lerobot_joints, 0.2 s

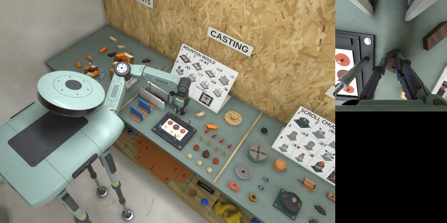R joints -33 109 89 104 71 87 -167, 683 -171 25, 0 0 -100, 99 12 0, 23. Torso joints 605. Base. Camera -159 -649 1318, 49 33 -81, 62 -78 5
{"j1.pos": -33.2, "j2.pos": 108.5, "j3.pos": 88.6, "j4.pos": 103.7, "j5.pos": 71.4, "j6.pos": 87.1, "j7.pos": -167.4, "grip.pos": 19, "t1.pos": 604.5, "forward.pos": 0.0, "left.pos": 0.0, "turn_left.pos": 0.0}

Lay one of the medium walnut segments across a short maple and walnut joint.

{"j1.pos": -33.3, "j2.pos": 109.7, "j3.pos": 87.2, "j4.pos": 103.0, "j5.pos": 69.9, "j6.pos": 88.3, "j7.pos": -167.0, "grip.pos": 11, "t1.pos": 604.5, "forward.pos": 0.0, "left.pos": 0.0, "turn_left.pos": 0.0}
